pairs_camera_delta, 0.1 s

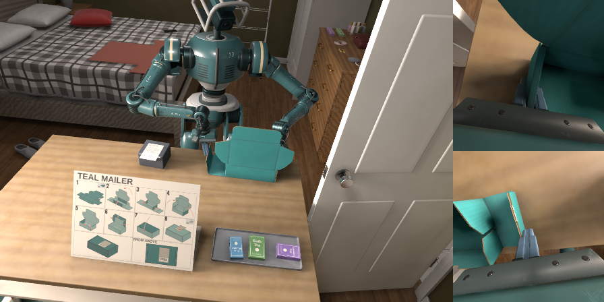R -95 7 1466, 6 80 60, -99 -1 11, 0. L 225 97 1454, -10 98 19, -99 -11 4, 9. Base. Camera 973, 7 -79 -61

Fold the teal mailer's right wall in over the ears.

R: position x=+6 y=+3 z=+0 rotation rx=+0.2 ry=+0.5 rz=-0.6 grip=+1 | L: position x=-2 y=+13 z=+9 rotation rx=-0.4 ry=-0.6 rz=-0.1 grip=-2
